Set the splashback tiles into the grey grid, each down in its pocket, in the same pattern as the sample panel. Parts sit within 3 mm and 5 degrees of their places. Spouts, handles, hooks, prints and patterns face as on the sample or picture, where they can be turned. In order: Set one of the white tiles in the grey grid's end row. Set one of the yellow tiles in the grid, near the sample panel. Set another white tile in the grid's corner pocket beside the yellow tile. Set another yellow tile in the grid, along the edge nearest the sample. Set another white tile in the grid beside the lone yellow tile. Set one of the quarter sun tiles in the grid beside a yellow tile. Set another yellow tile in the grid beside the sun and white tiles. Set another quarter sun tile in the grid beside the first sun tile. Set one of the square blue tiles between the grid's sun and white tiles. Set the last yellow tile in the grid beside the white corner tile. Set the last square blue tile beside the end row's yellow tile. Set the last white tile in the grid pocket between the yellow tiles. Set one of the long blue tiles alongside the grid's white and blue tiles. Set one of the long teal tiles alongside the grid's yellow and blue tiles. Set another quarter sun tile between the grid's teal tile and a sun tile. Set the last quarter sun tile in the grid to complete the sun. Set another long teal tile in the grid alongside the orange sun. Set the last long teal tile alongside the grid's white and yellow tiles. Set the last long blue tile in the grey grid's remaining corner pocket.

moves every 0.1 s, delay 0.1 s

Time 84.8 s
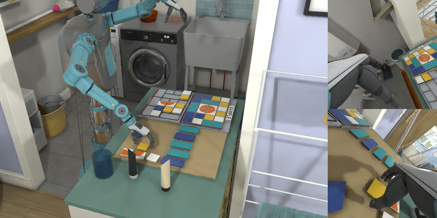C531 R471753595500600500594500466070t515504624i521589625m504589625e392660611 L520638755500600500400500505096t515512623i521394624m504394625e468633809

Rt500511500i500488500m500488500
Rt500509500i500495500m500495500
R500498500t500501500i500499500m500500499
R500493500t501507499i500496499m500499499
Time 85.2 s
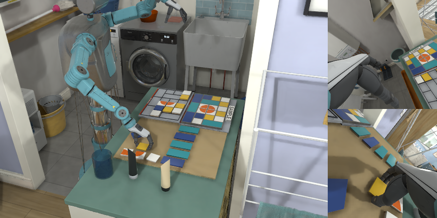C531 R471756595500600500594500466050t515513625i521578625m504579626e394662612 L520639755500600500400500505096t515512623i521394624m504394625e468633809

R501485501t501513498i500492499m500496499
R504481508499500499500t501515498i500490499m500495499
R507480519t501516498i500488499m500493499
R511482533499500499500
